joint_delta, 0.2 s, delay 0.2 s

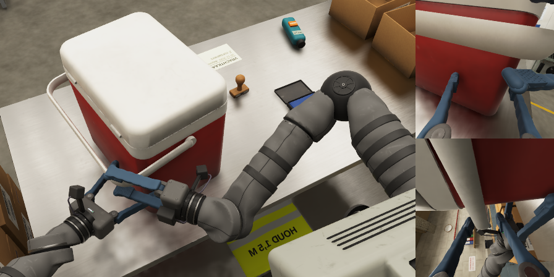R joints 99 3 -116 119 11 -82 -134, 479 233 1098, 68 73 -5, 3 -10 -99, 56. L joints 78 74 -106 114 25 22 -145, 539 194 996, 54 -82 -17, -84 -55 0, 124. Camera -25 222 1822, 59 -22 -78, -35 -94 0

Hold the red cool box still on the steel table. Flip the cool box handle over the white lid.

R506491498477494525498484 L485483516492518488489500
